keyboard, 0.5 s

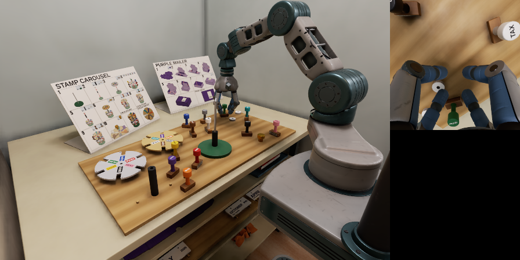R 135 362 975, 0 100 0, -67 0 75, 41, tips 0 -30 157, 30 0 158, 0 30 158, -29 0 157. Base. Camera 452, -1 43 90, 100 2 0

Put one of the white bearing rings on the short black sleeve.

> d11 f16 w10
